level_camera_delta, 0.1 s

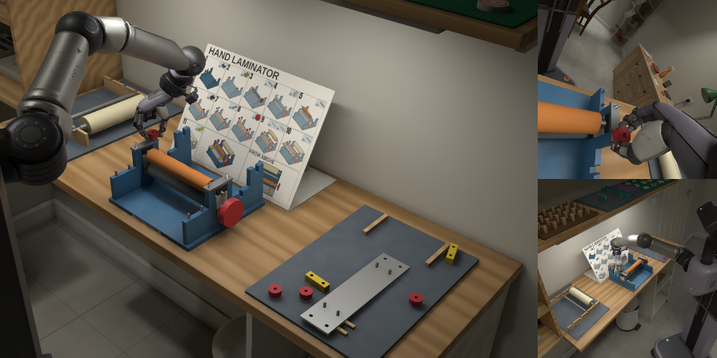R -258 779 1412, 0 100 0, -99 0 -14, 19, tips 13 24 104, 20 55 105, 4 55 105, -8 34 50. Base. Camera 1779, 1 54 84, 100 -2 0

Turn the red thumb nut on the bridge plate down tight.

R499499500500578500486t502516495i499493498m501492497r500500499 B500500500
